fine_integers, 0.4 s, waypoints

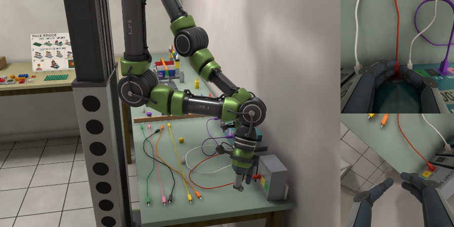R 377 -330 902, 12 21 -97, 49 84 24, 15, tips 0 -17 146, 12 15 147, -12 16 146. L 423 -38 838, -5 9 -100, -7 99 9, 4, tips 0 10 144, 12 -11 147, -12 -12 146. Base. Camera 169 -1070 1508, -2 90 -44, 100 1 -2
37674,-33001,90179,8014,29518,3597,1533,0,-1676,14550,1152,1535,14650,-1152,1600,14644,42278,-3846,83804,1044,-30944,-1385,430,0,1021,14385,1152,-1078,14665,-1151,-1159,14645,0,0,0

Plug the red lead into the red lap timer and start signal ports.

37874,-32999,90179,8044,29487,3596,1605,0,-1702,14559,1152,1618,14657,-1151,1562,14654,42078,-3848,83804,1285,-30820,-1307,0,0,-266,13858,1152,302,14060,-1151,169,14046,-13,-4,-1
